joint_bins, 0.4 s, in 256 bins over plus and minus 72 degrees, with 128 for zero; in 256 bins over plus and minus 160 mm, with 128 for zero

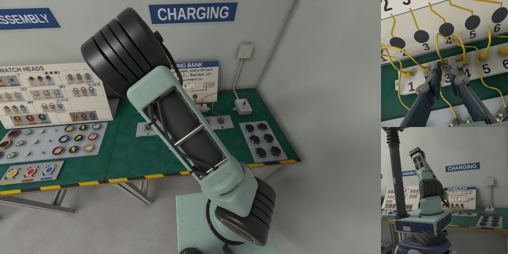R joints -52 42 -38 117 -27 -10 58, 610 147 65, 64 -1 -77, 0 -100 2, 14. Torso joints 323. Base. Camera -6 127 651, 60 -7 -79, -11 -99 0

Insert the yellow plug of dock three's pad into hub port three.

128 131 128 127 129 126 128 0 128 128 128 128
